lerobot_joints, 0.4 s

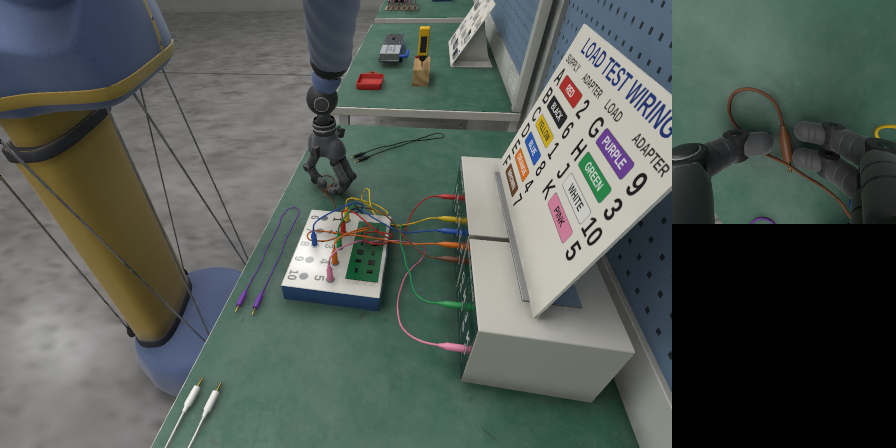R joints 88 17 -129 111 -53 -15 -145, 569 -28 805, 0 0 -100, 82 -57 0, 20, tips 0 -22 159, 15 20 160, -15 21 160. Torso joints 851. Base. Camera 640 -906 1416, -5 76 -65, 100 2 -5
{"j1.pos": 88.4, "j2.pos": 16.7, "j3.pos": -128.6, "j4.pos": 111.3, "j5.pos": -53.2, "j6.pos": -15.2, "j7.pos": -145.3, "grip.pos": 13, "thumb_x.pos": 0.0, "thumb_y.pos": -22.4, "thumb_z.pos": 158.7, "index_x.pos": 15.2, "index_y.pos": 20.1, "index_z.pos": 160.4, "middle_x.pos": -15.2, "middle_y.pos": 20.5, "middle_z.pos": 160.1, "t1.pos": 850.5, "forward.pos": 0.0, "left.pos": 0.0, "turn_left.pos": 0.0}

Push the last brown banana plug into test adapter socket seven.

{"j1.pos": 88.7, "j2.pos": 16.1, "j3.pos": -129.1, "j4.pos": 111.2, "j5.pos": -53.3, "j6.pos": -15.1, "j7.pos": -148.5, "grip.pos": 13, "thumb_x.pos": 0.0, "thumb_y.pos": -22.5, "thumb_z.pos": 158.6, "index_x.pos": 15.2, "index_y.pos": 20.2, "index_z.pos": 160.3, "middle_x.pos": -15.2, "middle_y.pos": 20.5, "middle_z.pos": 160.0, "t1.pos": 850.5, "forward.pos": 0.0, "left.pos": 0.0, "turn_left.pos": 0.0}
